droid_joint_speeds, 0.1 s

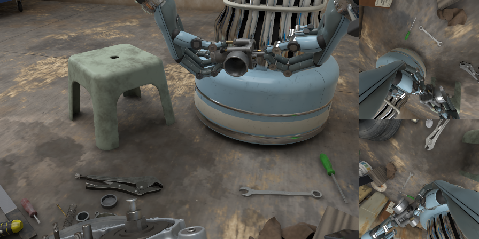R joints 100 70 -131 112 2 14 -136, 405 -85 360, -12 99 2, -17 -1 -98, 27, tips 16 71 126, 25 115 127, 7 114 126, -11 107 122, -28 110 106. L joints 113 53 -134 106 166 -27 98, 416 24 373, -10 -98 -15, 55 -18 81, 0, tips 16 -79 125, 25 -88 126, 6 -89 127, -10 -64 58, -22 -62 51. Torso joints 15. Camera 1048 31 581, -82 -26 -52, -30 95 0

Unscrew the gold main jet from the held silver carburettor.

[0.00, 0.01, 0.00, 0.00, 0.00, 0.00, 0.00, 0.89, 0.000, 0.000, 0.000, 0.000, 0.000, 0.000, 0.000, 0.000, 0.000, 0.000, 0.000, 0.000, 0.000, 0.000, 0.000, -0.92, -0.25, 0.93, -1.43, -0.04, -2.08, 1.07, 1.00, 0.000, 0.000, 0.000, 0.001, -0.017, 0.001, 0.000, -0.020, 0.000, 0.000, 0.000, 0.000, 0.000, 0.000, 0.000, 0.000]
